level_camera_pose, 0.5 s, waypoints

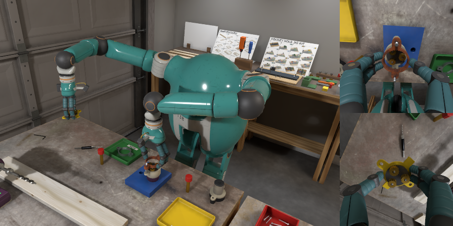R -402 550 1045, 0 100 -1, 13 -1 -99, 50, tips 0 -34 145, 12 33 147, -12 34 146. L -36 609 807, 0 100 0, -82 0 58, 50, tips 0 34 145, 12 -34 147, -12 -34 147. Base. Camera 721, 2 45 89, 100 -4 0
R399638511500600499513499401050t500500500i500500500m500500500 L491652452500600500418500558050t500500500i500500500m500500500 B500500500

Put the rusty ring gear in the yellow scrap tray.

R399638511501600498513498401035t500508498i500493499m500493499 L495642445500600500418500558036t500483496i500514498m500514498
